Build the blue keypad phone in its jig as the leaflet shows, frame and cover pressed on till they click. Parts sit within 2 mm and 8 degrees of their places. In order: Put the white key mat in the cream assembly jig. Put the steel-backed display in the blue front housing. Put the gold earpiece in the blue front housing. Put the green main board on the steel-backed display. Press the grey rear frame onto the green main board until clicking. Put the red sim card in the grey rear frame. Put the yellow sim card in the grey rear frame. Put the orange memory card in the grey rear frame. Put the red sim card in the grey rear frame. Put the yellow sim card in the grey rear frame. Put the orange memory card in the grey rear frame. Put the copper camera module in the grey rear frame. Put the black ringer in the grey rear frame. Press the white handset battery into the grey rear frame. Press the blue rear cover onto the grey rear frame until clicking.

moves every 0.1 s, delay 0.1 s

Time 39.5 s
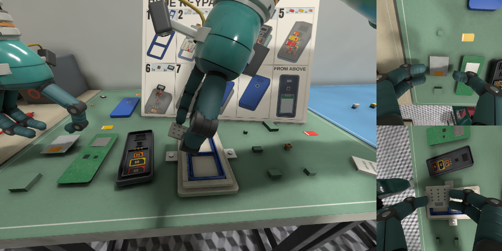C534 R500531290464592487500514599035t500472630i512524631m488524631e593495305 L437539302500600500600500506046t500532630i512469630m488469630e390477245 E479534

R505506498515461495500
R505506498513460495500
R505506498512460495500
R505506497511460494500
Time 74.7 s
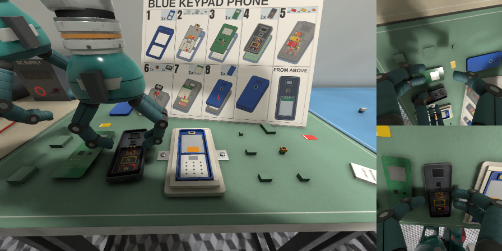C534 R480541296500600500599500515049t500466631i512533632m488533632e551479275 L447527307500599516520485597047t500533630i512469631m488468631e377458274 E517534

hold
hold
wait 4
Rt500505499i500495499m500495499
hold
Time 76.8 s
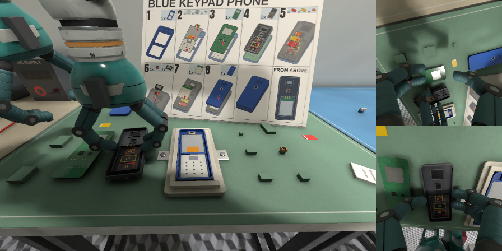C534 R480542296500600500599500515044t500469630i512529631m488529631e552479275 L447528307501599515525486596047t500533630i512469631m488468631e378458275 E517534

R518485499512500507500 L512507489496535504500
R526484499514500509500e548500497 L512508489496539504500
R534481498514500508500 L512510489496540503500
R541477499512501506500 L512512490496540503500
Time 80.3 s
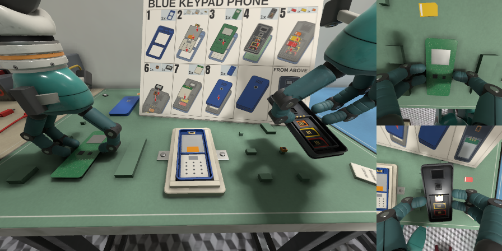C534 R551527296498595532599497514044t500469630i512529631m488529631e620469247 L459545296500600500600500500047t500532630i512469631m488469631e386475285 E517534

Lt500495500i500505500m500505500
Lt500498499i500501499m500500499
Lt500497499i500501499m500501499
Li500502499
Lt500497499
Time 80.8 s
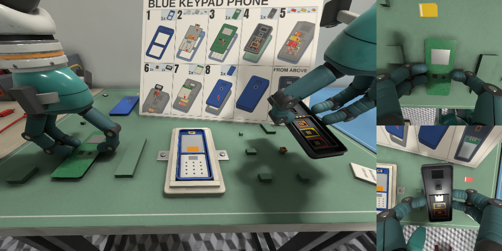C534 R551527296498595532599497514044t500469630i512529631m488529631e620469247 L459545297500600500600500500041t500529630i512472630m488471630e386475285 E517534

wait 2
L500500500
L500498500
L500492500
L501486501
L507480500
L516475499
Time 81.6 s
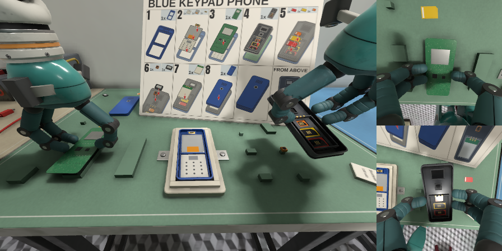C534 R551527296498595532599497514044t500469630i512529631m488529631e621469247 L459542296500600500600500500041t500529630i512472630m488471630e386473285 E517534

L529472499
L541471499
L548476498500499501500
L551484497
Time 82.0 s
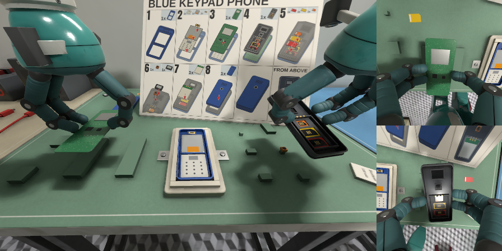C534 R551527296498595532599497514044t500469630i512529631m488529631e621469247 L471529296500600500600500500041t500529630i512472630m488471630e396473294 E517534

L552498497
L551511498
L548520498500499499500
L543524498
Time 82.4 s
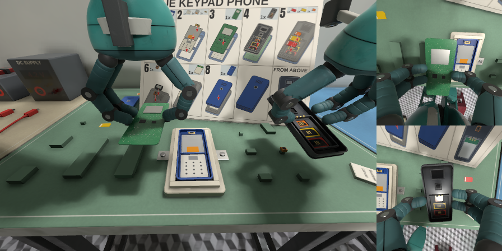C534 R551527296498595532599497514044t500469630i512529631m488529631e620469247 L494528295499600500600501501041t500529630i512472630m488471630e421479305 E517534

L530524498
L516520499
L506512499
L501504500
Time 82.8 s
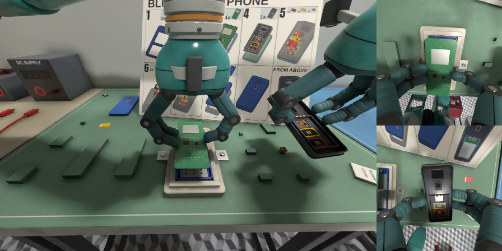C534 R551527296498595532599497514044t500469630i512529631m488529631e620469247 L507537295500600500600500502041t500529630i512472630m488471630e434486307 E517534

hold
R500500500 L500500500
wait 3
L500506501
L501511502500499500500
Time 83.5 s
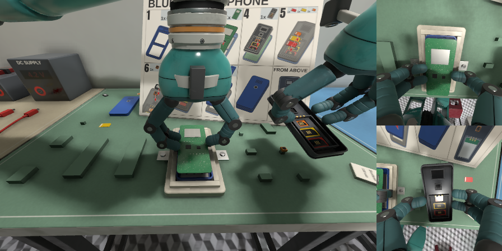C534 R551527296498595532599497514044t500469630i512529631m488529631e620469247 L508539295500600500600500502041t500529630i512472630m488471630e435486306 E517534

L501508501
hold
hold
hold
hold
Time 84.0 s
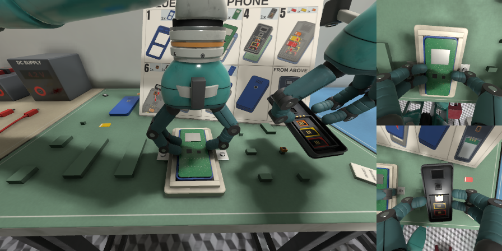C534 R551527296498595532599497514044t500469630i512529631m488529631e620469247 L508542295500600500600500503041t500529630i512472630m488471630e435488306 E517534

hold
hold
L499500500
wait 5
Rt500509497m500492496
hold
hold
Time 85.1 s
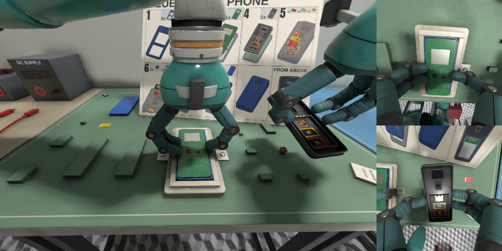C534 R551527296498595532599497514044t500469630i512529631m488529630e620469247 L508542295500600500600500503041t500529630i512472630m488471630e434488306 E517534

Li500501500
Lt500500499i500499500m500499500
Lt500502500i500498500m500498500
Lt500503500i500497500m500497500
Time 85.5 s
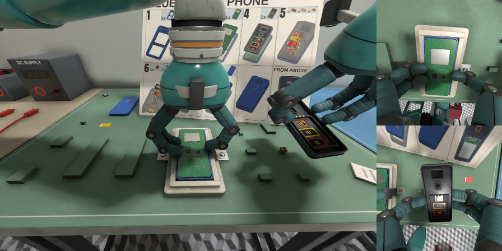C534 R551527296498595532599497514044t500468631i512529631m488529630e620469247 L508542295500600500600500503041t500529629i512472630m488471630e434488306 E517534

Lt500504500
Lt500502500
hold
hold
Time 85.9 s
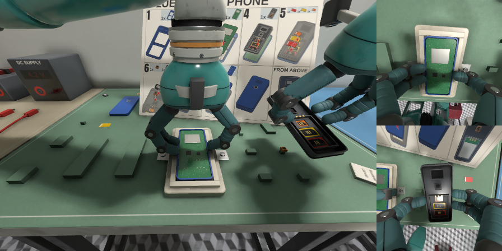C534 R551527296498595532599497514044t500468631i512529631m488529630e620469247 L508542295500600500600500503047t500533629i512469630m488468630e434488306 E517534

R499493500 L498491501502499499500t500493500i500505500m500508500
R495487500499500501500 L495483502504499497500t500490500m500510500
R483486500498501501500 L486479504508497494500t500494500i500505500m500505500
R469490499497502502500 L476480507511496491500t500497500i500505500m500505500
R458493499498503504500 L466478512512494491500t500499500i500505500
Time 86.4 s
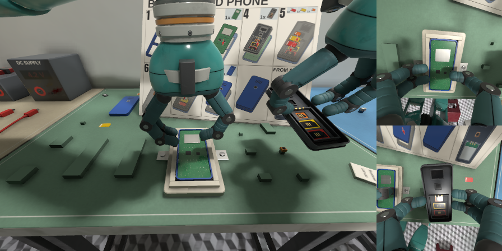C534 R541524295497595531599499513044t500468631i512529631m488529630e611468249 L498537295505600507600495505034t500525629i512473630m488476630e422486305 E517534

R452498499499503505500 L459476514511493493500t500498500e447477487
R452507499497503504500t500510496i500492498m500493497 L456478515507493496500t500502500i500501500m500501500e448473483
R455515498495504503500 L455483517503493500500t500499499i500502499m500502499e452475479
R459520499491504501500 L452490519501492503500t500498500i500501500m500500501e457477475
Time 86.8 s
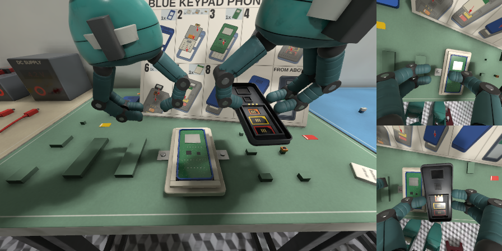C534 R528523295493596528599505509044t500468631i512529631m488529630e605470262 L488526302514596523598483513029t500524629i512478630m488478630e407476300 E517534

R464521501487503498500 L452497519499492504500t500498500i500502500m500502500e461479473
R471520501485502496500 L452505518497493504500t500500501i500499500m500499500e465482472
R478517500486502496500 L455510517496493504500t500500501i500500501m500499500e472485475
R487514500490501497500 L464509514497494503500m500499500
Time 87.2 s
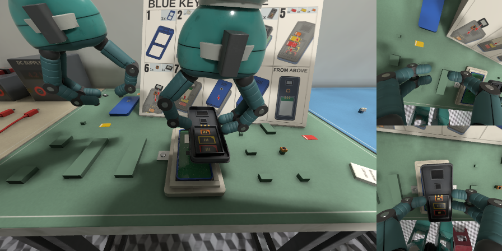C534 R512532295496599510600503503044t500468631i512529631m488529630e587475271 L467524310506597523596488524027t500523629i512479630m488479630e389466288 E517534

R495513500494501498500 L474507510498496502500
R499508500 L486503506499498501500t500500499
L496501502
hold
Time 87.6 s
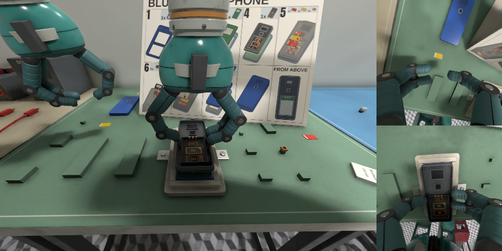C534 R509537295500600500600500501044t500468631i512529631m488529630e580478272 L455527315502598520595492531027t500523630i512478631m488479630e382462282 E517534

hold
hold
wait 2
R500506501501500501500
R500511501
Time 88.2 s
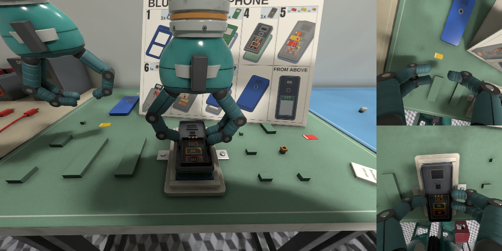C534 R508537295499600500600501501044t500468631i512529631m488529630e580478272 L455527315502598520595492531027t500523629i512478631m488479630e382462282 E517534

R501508500
hold
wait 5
R500501501
R500503501
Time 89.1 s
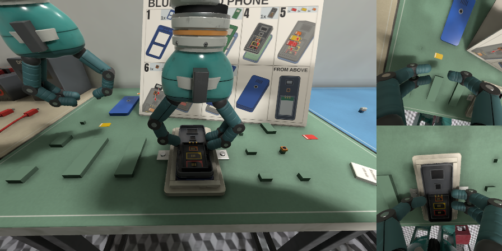C534 R509540295499600501600501501044t500468631i512529631m488529630e581480272 L455527315502598520595492531027t500523629i512478631m488479630e382462282 E517534

R499506500
R500508500
R500511500
R500513500
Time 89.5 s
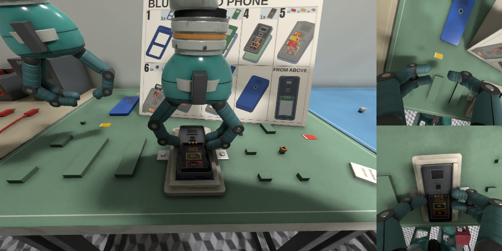C534 R509540295499600501600501501044t500468630i512529630m488529629e580480272 L455527315502598520595492531027t500523629i512478631m488479630e382462282 E517534

R500514500i500491498m500493499
R500514500
R500514500
hold
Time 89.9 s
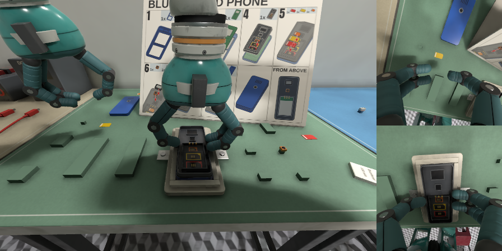C534 R508541295499600502600501501044t500468629i512529629m488530628e580480272 L455527315502598520595492531027t500523629i512478631m488479630e382463282 E517534

R500509500
R500505500
R500502500
R500500500500500501500
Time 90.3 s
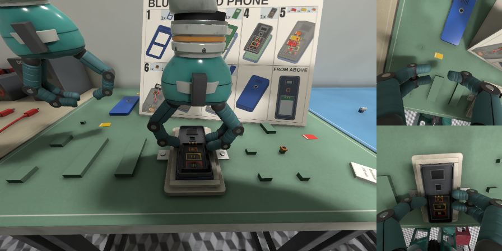C534 R508541295499600501600501501044t500468629i512529629m488529629e580480272 L455527315502598520595492531027t500523629i512478631m488479630e382462282 E517534

R500500500
hold
hold
hold
hold
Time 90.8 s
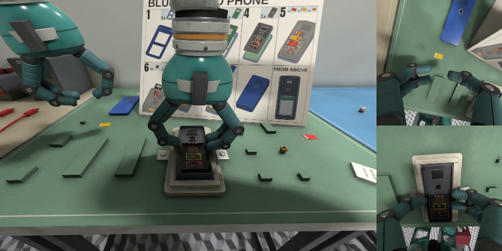C534 R509540295498600501600502501044t500468630i512529630m488529630e581480272 L455527315502598520595492531027t500523629i512478631m488479630e382462282 E517534

Rt500505498i500495499m500497499
Rt500500499i500499500m500499500
R500500500t500498502i500502500m500502500
Rt500499502
R500497500
R500493500t500501499i500503501m500502501
R500490501t500500499i500502502m500502502
R500490501
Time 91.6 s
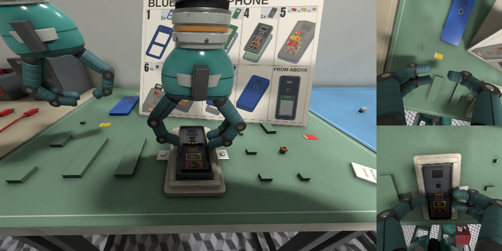C534 R509538295498600501600502501047t500467631i512531631m488531630e581479272 L455527315502598520595492531027t500523629i512478631m488479630e382462282 E517534

R500492500t500499500i500501501
hold
hold
hold
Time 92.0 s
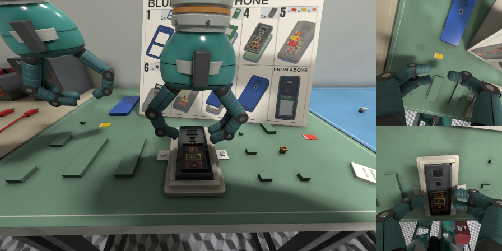C534 R509536295498600501600502501049t500467631i512533632m488533632e581477272 L455527315502598520595492531027t500523629i512478631m488479630e382462282 E517534

R505492500503500501500t500508498i500492498m500492499
R512483501507501503500t500502499i500498500m500498500
R528482504514503505500t500509497i500493498m500493498
R543485506519505506500t500506499i500494499m500494499
R552487506517506504500t500505500
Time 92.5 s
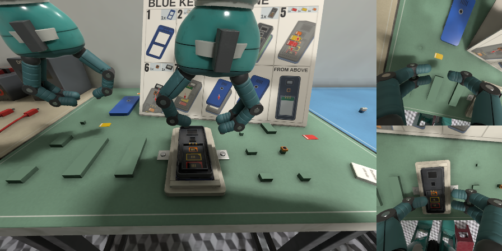C534 R515530296494599513600506499040t500471630i512528631m488528631e590475269 L455527315502598520595492531027t500523629i512478631m488479630e383462281 E517534

R554488508512506501500t500502501i500496500m500496500
R555496510507506499500
R556505510502507497500t500501499i500497499m500497499
R554514510497507497500t500510494i500490496m500490496
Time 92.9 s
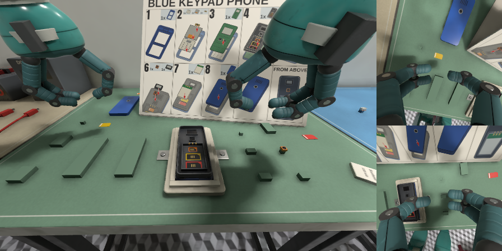C534 R538526300493594533599510492029t500476630i512522630m488522630e612472255 L454527315502598520595492531027t500523629i512478631m488479630e382462282 E517534

R552521510492506497500t500501499i500498500m500498500
R548524510486505498500t500506498i500494499m500495499
R543523510481505499500t500496503i500505502m500505502
R534520509481504500500
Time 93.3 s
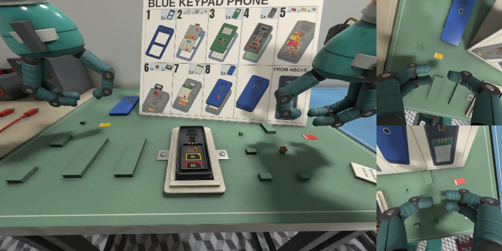C534 R559532304499597526598505483019t500481627i512517629m488517629e621472246 L455527315502598520595492531027t500523629i512478631m488479630e382462282 E517534

R523514506485503501500
R512507503492501500500t500498501m500502501
hold
hold
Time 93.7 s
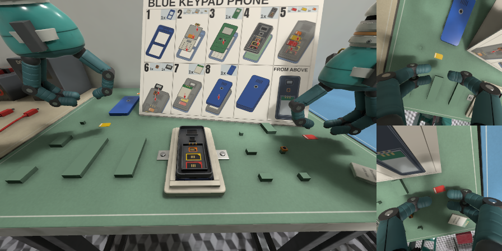C534 R573540306500600500597500477026t500478629i512521630m488521630e619474248 L455527315502598520595492531027t500523629i512478631m488479630e382462281 E517534

hold
hold
hold
hold
R500507499500501500500
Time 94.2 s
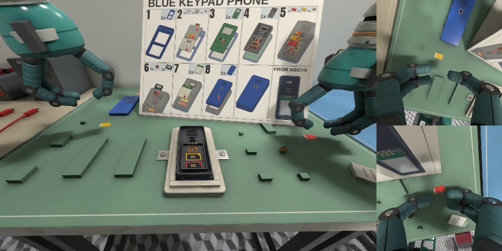C534 R573540306500600500597500477027t500478630i512521630m488521631e619474248 L455527315502598520595492531027t500523629i512478631m488479630e382462282 E517534

R501515499
R501517499
R500514500e499503500
R500508500
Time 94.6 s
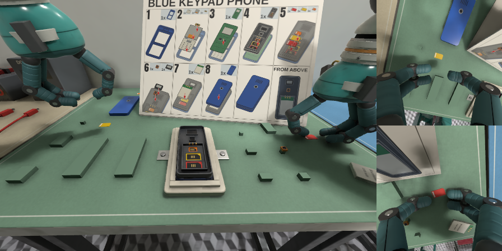C534 R573546306500600500597500477027t500478630i512521630m488521631e619476248 L455527315502598520595492531027t500523629i512478631m488479630e382462282 E517534

R500502500
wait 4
Rt500499500
hold
hold
Ri500500501m500501501
Rt500504501i500497501m500497501
Rt500505501i500496501m500496501
Rt500505500i500495500m500495500
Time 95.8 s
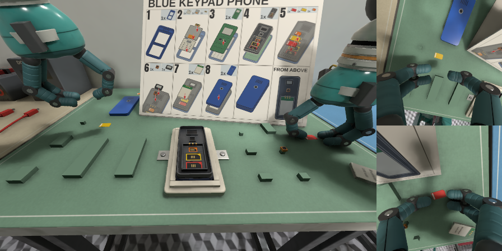C534 R573547306500600500597500477026t500478629i512521630m488521630e618476248 L455527315502598520595492531027t500523629i512478631m488479630e382462282 E517534

Rt500503500i500495500m500495500
Rt500500499i500498500m500495500
Rm500500499
Rt500501498i500497499m500500499
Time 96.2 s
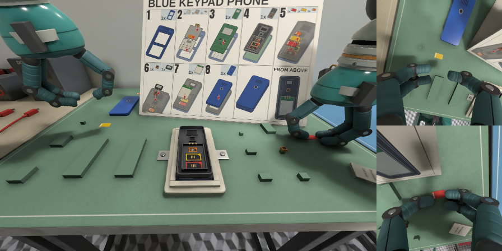C534 R573547306500600500597500477018t500481630i512518631m488515630e618476248 L455527315502598520595492531027t500523629i512478631m488479630e382462282 E517534

Ri500498499
Rt500503499i500497499m500499500
hold
hold
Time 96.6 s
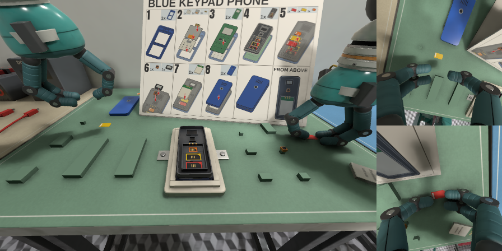C534 R573547306500600500597500476018t500481629i512517630m488515630e618476248 L455527315502598520595492531027t500523629i512478631m488479630e382462282 E517534

R500495500i500496499m500499500
R500488500t500503499
R499483499502500500500
R496482498505500500500
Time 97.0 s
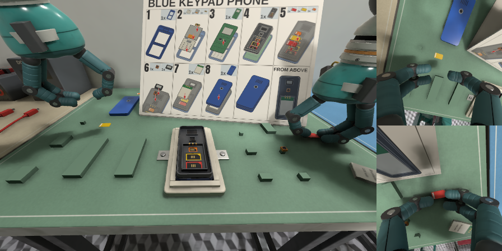C534 R573544306500600500597500476017t500482629i512518631m488514630e619475248 L455527315502598520595492531027t500523629i512478631m488479630e382462282 E517534

R488481495510500499500
R480480491515499499500
R471480487517499500500
R464480485516499501500
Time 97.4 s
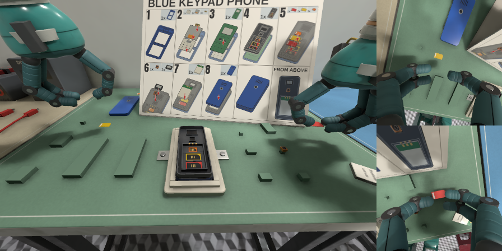C534 R568536304501599515597502477017t500482629i512518631m488514630e622471245 L455527315502598520595492531027t500523629i512478631m488479630e382462281 E517534

R458480484511498502500
R454481483506497504500
R452487482502497504500
R450494482499497504500
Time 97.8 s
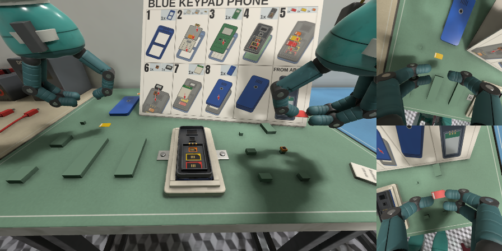C534 R550527298497594533598510481017t500482629i512518631m488514630e619470248 L455527315502598520595492531027t500523629i512478631m488479630e382462282 E517534

R450502483497497504500
R451508483495498503500
R454513484490498500500
R458516486485498497500
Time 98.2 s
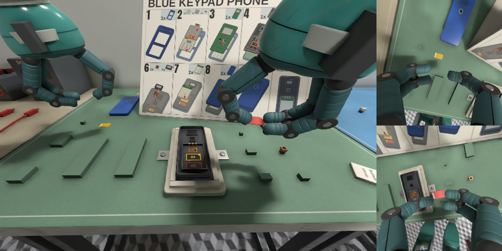C534 R527527290491595529598514484017t500482629i512518631m488514630e606475260 L455527315502598520595492531027t500523629i512478631m488479630e382462282 E517534

R462515489484498495500
R469513491485498495500
R480513494488499496500
R490514497493500497500
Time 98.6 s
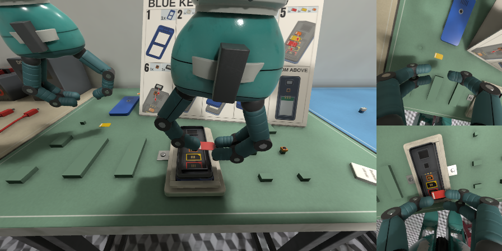C534 R511534284497600507599504485017t500482629i512518631m488514630e587478270 L455527315502598520595492531027t500523629i512478631m488479630e383462282 E517534

R496509498497500498500
R499503499i500495498m500499500
hold
hold
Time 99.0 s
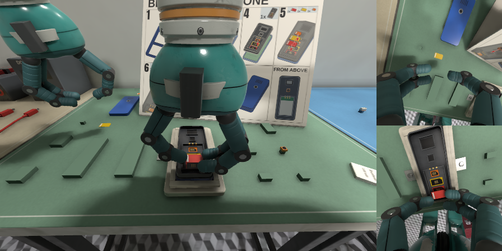C534 R508537283500600500599500485017t500482629i512518631m488514630e582480271 L455527315502598520595492531027t500523629i512478631m488479630e382462282 E517534

hold
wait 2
R500504500
R500508500
R500506500
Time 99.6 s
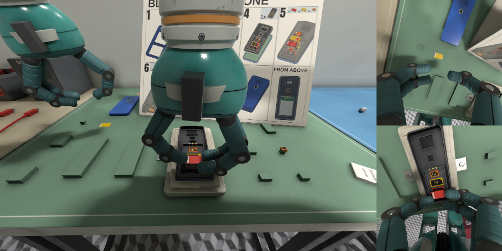C534 R508539283500600500599500485017t500482629i512518631m488513629e582480271 L455527315502598520595492531027t500523629i512478631m488479630e382462282 E517534

hold
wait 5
R500500501
hold
R500500501
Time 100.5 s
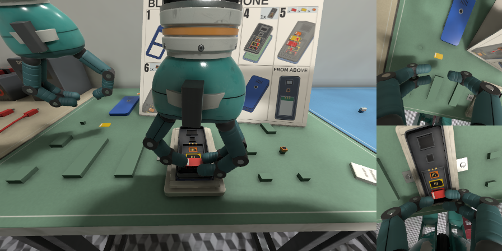C534 R508540283500600500599500485017t500482629i512518631m488513629e582481271 L455527315502598520595492531027t500523629i512478631m488479630e382462282 E517534

Rt500503499i500494497
hold
hold
hold
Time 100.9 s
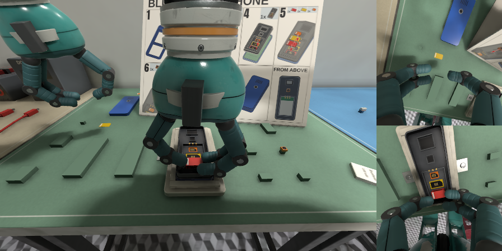C534 R508540283500600500599500485017t500481630i512517631m488513629e582481271 L455527315502598520595492531027t500523629i512478631m488479630e382462282 E517534

hold
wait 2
R500500499
hold
hold
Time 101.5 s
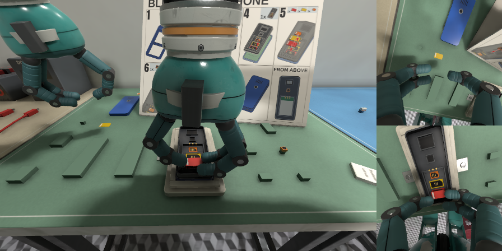C534 R508540283500600500599500485017t500481630i512517631m488513629e582481271 L455527315502598520595492531027t500523629i512478631m488479630e382462282 E517534

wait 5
Rt500502499i500497499
Rt500501500i500499500
Rt500498500i500502500m500502500
Rt500497500i500503500m500503500
Rt500495500i500505500m500506500
